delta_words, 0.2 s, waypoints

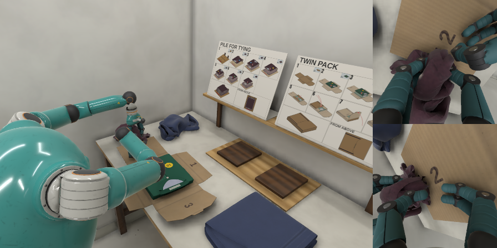R -281 727 1108, 4 74 67, -2 67 -74, 23, tips 0 -21 130, 12 19 131, -12 18 130. L -284 700 1176, 7 100 -4, -61 2 -79, 6, tips 0 15 144, 12 -8 146, -12 -8 146. Base. Camera 757, 0 47 89, 100 1 0

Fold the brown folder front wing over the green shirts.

R down 6 tipaway 0 open 4t500500500i500502501m500507503 L right 1 up 9 tipaway 0 close 6t500476488i500519490m500520490
